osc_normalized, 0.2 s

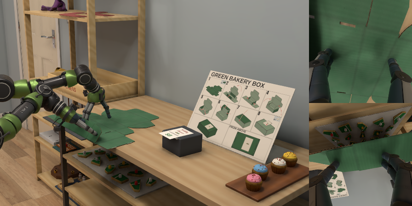R 521 -106 46, 75 4 -66, 3 99 10, 101, tips 0 -60 145, 12 58 147, -12 58 147. L 659 42 16, -1 0 -100, 99 12 -1, 126, tips 0 76 145, 12 -74 147, -12 -74 147. Base. Camera -259 -1477 614, 62 74 -28, 77 -64 1

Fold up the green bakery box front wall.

[0.000, 0.000, 0.000, 0.000, 0.000, 0.000, -0.58, 0.000, 0.000, 0.000, 0.000, 0.000, 0.000, 0.000, 0.000, 0.000, 0.000, 0.000, 0.000, 0.000, 0.000, 0.000, -0.88, 0.000, 0.000, 0.000, 0.000, 0.000, 0.000, 0.000, 0.000, 0.000, 0.000, 0.000, 0.000]
